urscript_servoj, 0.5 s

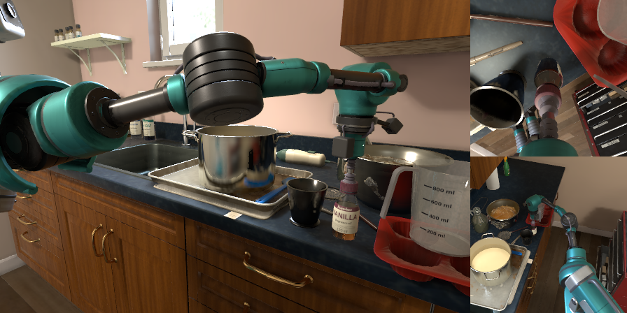R joints 25 107 -21 49 -65 88 -7, 292 -657 1028, -1 0 -100, -62 -79 0, 0. Torso joints 425. Camera -253 -617 1201, 91 33 -24, 34 -94 0
servoj([0.4302, 1.8693, -0.3643, 0.8508, -1.1402, 1.5416, -0.1259])
rq_move(255)
set_torso([0.425])

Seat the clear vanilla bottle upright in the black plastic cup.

servoj([0.3873, 1.9942, -0.2894, 0.7973, -1.0737, 1.6718, -0.1481])
